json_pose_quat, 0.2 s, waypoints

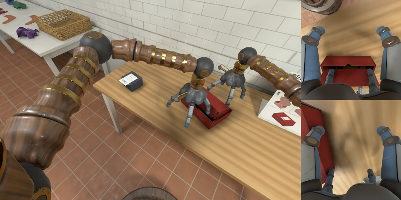R 821 -369 61, -1 1 -100, -7 -100 -1, 195, tips 0 -110 179, 110 0 179, 0 110 179, -110 0 179. L 613 -115 111, 2 2 -100, 4 100 2, 195, tips 0 109 179, 110 0 179, -1 -110 178, -110 0 179. Base. Camera 115 11 728, 64 11 -76, 17 -99 0
{"right": {"position": [0.821, -0.369, 0.061], "rotation": [0.005, -0.999, 0.035, 0.005], "gripper": 0.195, "thumb": [0.000, -0.110, 0.179], "index": [0.110, 0.000, 0.179], "middle": [0.000, 0.110, 0.179], "ring": [-0.110, 0.000, 0.179]}, "left": {"position": [0.613, -0.115, 0.111], "rotation": [0.009, 0.021, 1.000, 0.009], "gripper": 0.195, "thumb": [0.000, 0.109, 0.179], "index": [0.110, 0.000, 0.179], "middle": [-0.001, -0.110, 0.178], "ring": [-0.110, 0.000, 0.179]}, "base": [0.000, 0.000, 0.000]}

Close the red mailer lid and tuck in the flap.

{"right": {"position": [0.821, -0.369, 0.060], "rotation": [0.004, -0.999, 0.036, 0.006], "index": [0.110, 0.000, 0.178], "middle": [0.000, 0.110, 0.178], "ring": [-0.112, -0.001, 0.177]}, "left": {"position": [0.611, -0.112, 0.099], "rotation": [0.010, 0.017, 1.000, 0.011], "middle": [-0.003, -0.113, 0.178]}, "base": [0.000, 0.000, 0.001]}
